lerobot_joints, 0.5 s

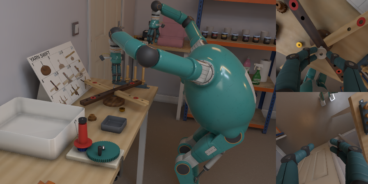R joints 151 96 -89 107 120 -108 -19, 419 -320 237, 1 1 -100, 41 91 1, 42, tips 0 -30 145, 12 29 147, -12 29 147. L joints 131 81 -83 102 -70 95 -9, 502 253 135, 0 1 -100, 50 -87 -1, 23, tips 0 20 145, 12 -20 146, -12 -20 146. Torso joints 361. Base. Camera 78 1530 617, 21 -90 -38, -97 -25 6
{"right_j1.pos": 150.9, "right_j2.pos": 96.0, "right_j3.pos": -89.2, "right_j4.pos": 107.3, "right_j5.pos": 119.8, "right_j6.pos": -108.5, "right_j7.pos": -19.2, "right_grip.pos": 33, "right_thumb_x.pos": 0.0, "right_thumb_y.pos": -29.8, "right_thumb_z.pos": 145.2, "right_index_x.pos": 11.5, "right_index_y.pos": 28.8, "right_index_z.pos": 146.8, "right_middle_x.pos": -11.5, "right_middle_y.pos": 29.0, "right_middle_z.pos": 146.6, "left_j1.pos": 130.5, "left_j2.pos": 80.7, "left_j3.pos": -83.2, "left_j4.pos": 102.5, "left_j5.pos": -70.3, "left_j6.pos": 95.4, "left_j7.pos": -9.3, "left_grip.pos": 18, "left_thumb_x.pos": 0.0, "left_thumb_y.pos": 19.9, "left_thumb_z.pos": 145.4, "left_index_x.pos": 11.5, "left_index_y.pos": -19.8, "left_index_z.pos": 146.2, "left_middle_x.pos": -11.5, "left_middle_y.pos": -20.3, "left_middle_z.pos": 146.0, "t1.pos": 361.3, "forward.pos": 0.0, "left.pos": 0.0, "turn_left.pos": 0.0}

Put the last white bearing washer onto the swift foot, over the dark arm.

{"right_j1.pos": 150.9, "right_j2.pos": 95.9, "right_j3.pos": -89.2, "right_j4.pos": 107.4, "right_j5.pos": 119.8, "right_j6.pos": -108.5, "right_j7.pos": -19.2, "right_grip.pos": 33, "right_thumb_x.pos": 0.0, "right_thumb_y.pos": -29.5, "right_thumb_z.pos": 145.1, "right_index_x.pos": 11.5, "right_index_y.pos": 28.6, "right_index_z.pos": 146.7, "right_middle_x.pos": -11.5, "right_middle_y.pos": 29.4, "right_middle_z.pos": 146.6, "left_j1.pos": 129.1, "left_j2.pos": 80.7, "left_j3.pos": -83.5, "left_j4.pos": 102.7, "left_j5.pos": -71.3, "left_j6.pos": 94.0, "left_j7.pos": -9.6, "left_grip.pos": 6, "left_thumb_x.pos": 0.0, "left_thumb_y.pos": 7.9, "left_thumb_z.pos": 141.4, "left_index_x.pos": 11.5, "left_index_y.pos": -11.8, "left_index_z.pos": 143.2, "left_middle_x.pos": -11.5, "left_middle_y.pos": -7.3, "left_middle_z.pos": 141.0, "t1.pos": 361.3, "forward.pos": 0.0, "left.pos": 0.0, "turn_left.pos": 0.0}
